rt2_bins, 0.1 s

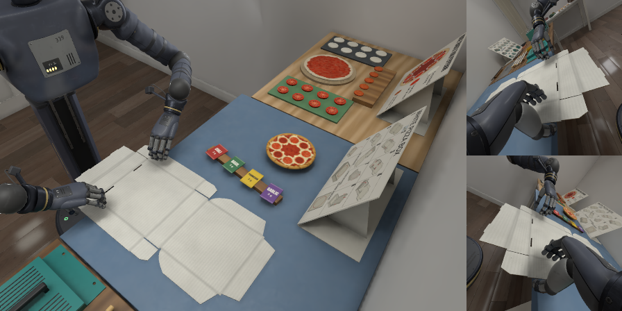R 452 -190 32, -3 20 -98, 25 95 19, 57, tips 14 11 124, 21 83 126, 4 83 125, -12 83 122, -28 85 109. L 430 99 31, 0 -21 -98, -39 90 -19, 57, tips 15 -11 124, 21 -83 125, 4 -83 125, -12 -84 122, -28 -85 109. Base. Camera 1118 -333 821, -44 54 -72, 75 66 3

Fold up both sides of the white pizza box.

0 127 128 125 140 128 131 102 128 128 128 128 128 128 128 128 128 128 128 128 128 128 128 127 127 125 116 127 124 103 128 128 128 128 128 128 128 128 128 128 128 128 128 128 128 128 128 128
